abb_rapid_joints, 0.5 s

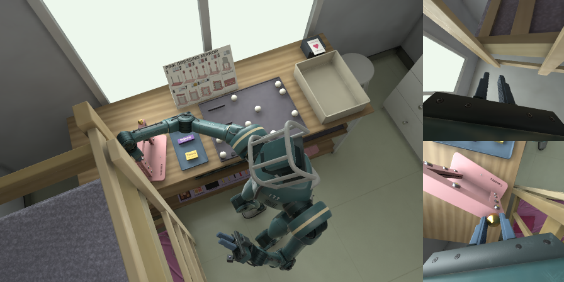R joints 74 56 -47 61 67 -111 167, 514 -510 290, 0 0 -100, -18 98 0, 27. L joints 21 10 -9 138 65 -24 115, 395 89 567, 44 -57 69, 24 82 53, 20. Torso joints 421. Base. Camera 453 247 1800, -18 -37 -91, -84 54 -6
T_ROB_R: MoveAbsJ [74.3,56.2,-47.3,61.1,66.8,-110.6,166.7], vmax, fine, tool0;
T_ROB_R: g_MoveTo 27.3;
T_ROB_L: MoveAbsJ [21.4,9.5,-9.1,138.5,65.2,-24.5,114.5], vmax, fine, tool0;
T_ROB_L: g_MoveTo 20.4;
Set_torso [420.9];
Set_base [0.0,0.0,0.0];

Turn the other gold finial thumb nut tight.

T_ROB_R: MoveAbsJ [76.9,57.2,-52.2,60.9,70.0,-109.1,125.9], vmax, fine, tool0;
T_ROB_R: g_MoveTo 42.3;
T_ROB_L: MoveAbsJ [21.5,9.5,-9.1,138.5,65.1,-24.5,114.6], vmax, fine, tool0;
Set_base [0.1,0.0,0.0];
